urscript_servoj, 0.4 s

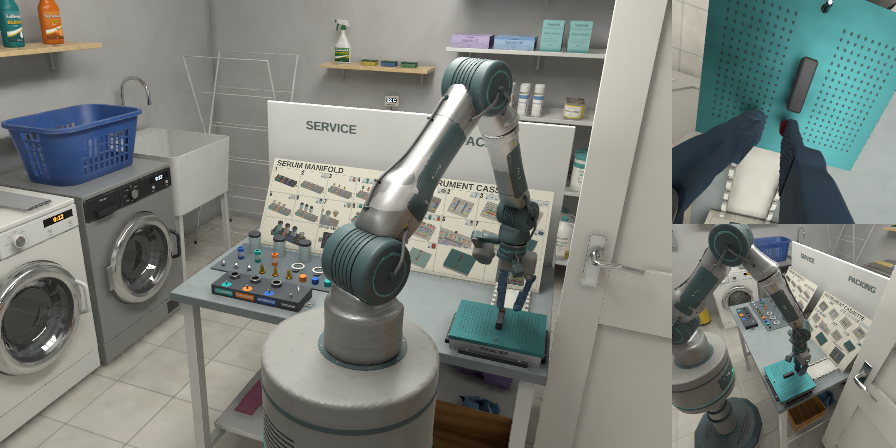R joints -5 38 114 1 28 -29, 524 46 71, 0 0 -100, -56 83 0, 22. Torso joints 267. Base. Camera -564 -736 786, 54 76 -37, 82 -58 2
servoj([-0.0903, 0.6602, 1.9839, 0.0098, 0.4943, -0.5142])
rq_move(192)
set_torso([0.267])
set_base([0.000, 0.000, 0.0000])

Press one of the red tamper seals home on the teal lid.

servoj([-0.0904, 0.6983, 1.9793, 0.0100, 0.4596, -0.5148])
set_base([0.000, 0.000, 0.0004])
